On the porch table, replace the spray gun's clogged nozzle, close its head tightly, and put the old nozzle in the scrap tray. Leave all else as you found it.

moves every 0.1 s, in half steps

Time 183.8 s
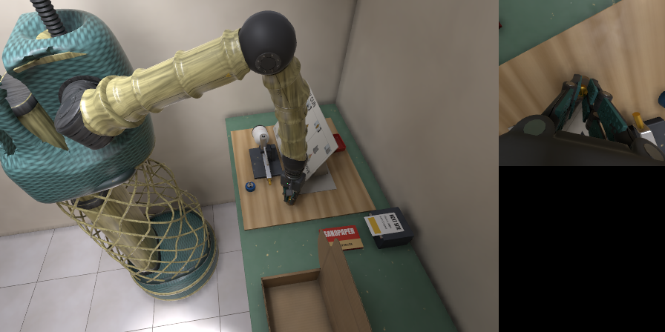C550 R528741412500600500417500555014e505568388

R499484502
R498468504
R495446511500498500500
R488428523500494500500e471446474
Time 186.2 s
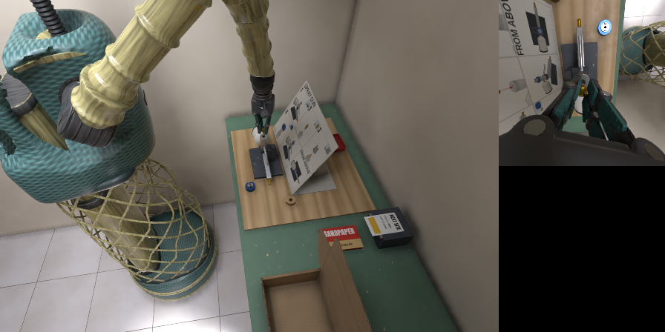C550 R504695467500600500402500522014e484535408

hold
R500512500
R497526501
R499528502
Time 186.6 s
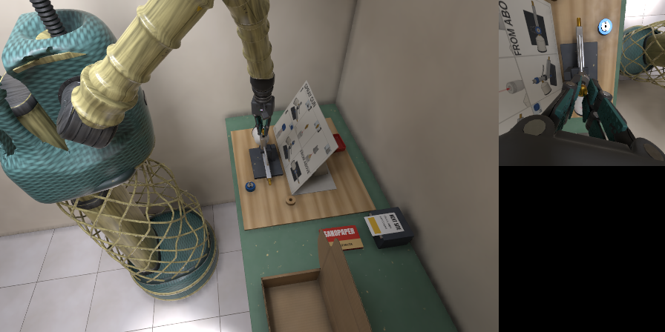C550 R504698467500600500402500522014e485537410

R499522502
R498518499
R500516500
R500512500
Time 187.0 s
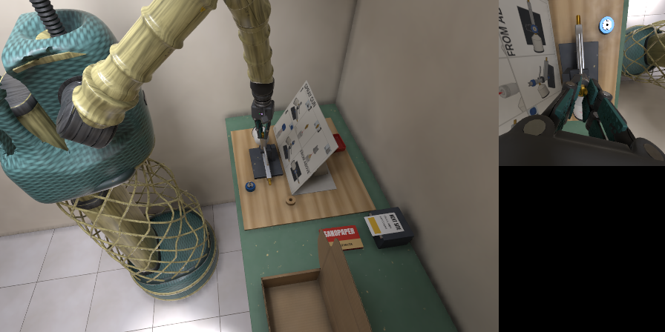C550 R504702467500600500402500522014e486539413

hold
hold
R499500502500500500516
hold
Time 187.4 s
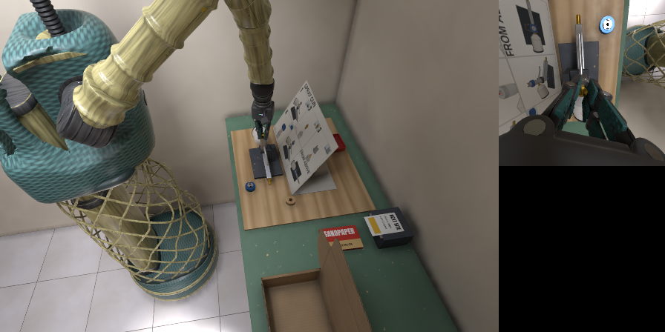C550 R504703467500600500402500522014e486539414

hold
hold
hold
hold
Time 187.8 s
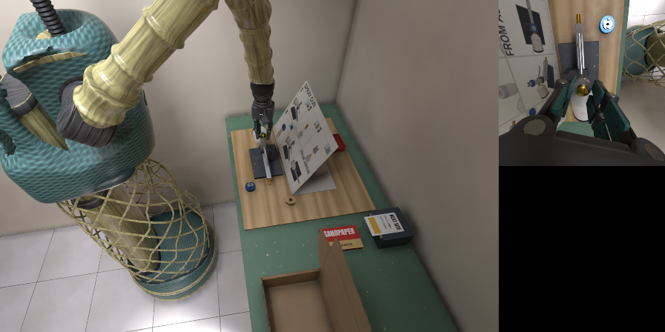C550 R504703467499600500402500522030e487539414

hold
R500484500
R498470499500500500516
R496456491500498500500
